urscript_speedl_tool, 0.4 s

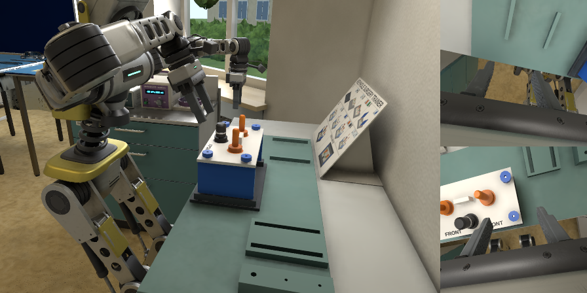R -31 227 752, 43 90 -9, -20 0 -98, 70. L 73 323 1204, 0 100 0, -20 0 -98, 60. Base. Camera 496, 1 39 92, 100 -2 0

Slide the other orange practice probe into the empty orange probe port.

halt
